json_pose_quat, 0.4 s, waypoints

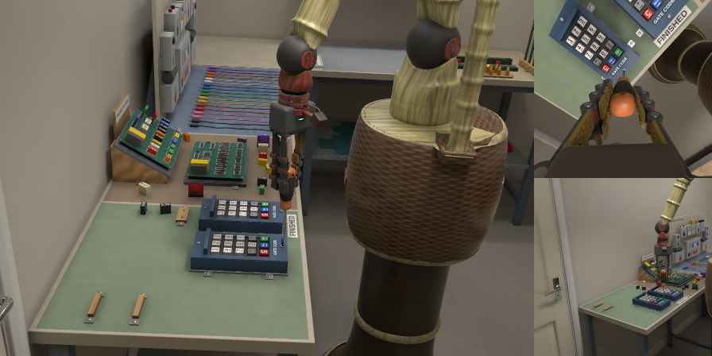R 344 283 216, 0 3 -100, -67 -74 -2, 31. Base. Camera 284 1449 797, 8 -89 -44, -99 -11 5
{"arm": {"position": [0.344, 0.283, 0.216], "rotation": [0.014, -0.934, 0.357, 0.003], "gripper": 0.031}, "base": [0.000, 0.000, 0.000]}

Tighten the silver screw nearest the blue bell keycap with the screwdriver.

{"arm": {"position": [0.342, 0.283, 0.214], "rotation": [0.019, -0.730, 0.683, 0.000], "gripper": 0.022}}
